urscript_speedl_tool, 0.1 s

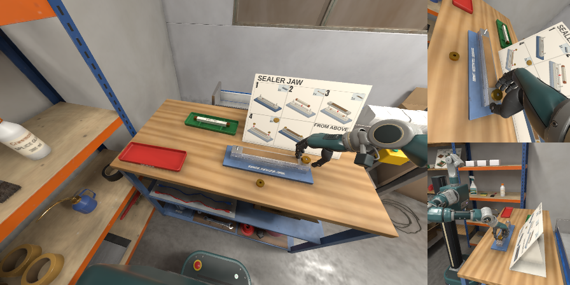R 341 437 303, 0 100 0, -67 0 74, 40, tips 15 19 124, 21 74 126, 4 74 126, -13 74 122, -27 76 110. Base. Camera 520, 0 75 66, 100 0 0

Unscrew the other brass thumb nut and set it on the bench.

speedl(in_tool([0.004, -0.002, 0.007, -0.02, -0.03, 1.28]), a=5)
rq_move(148)
set_thumb([0.000, 0.000, 0.000])
set_index([0.000, 0.000, 0.000])
set_middle([0.000, 0.000, 0.000])
set_ring([0.000, 0.000, 0.000])
set_little([0.000, 0.000, 0.000])
set_base([0.000, 0.000, 0.00])
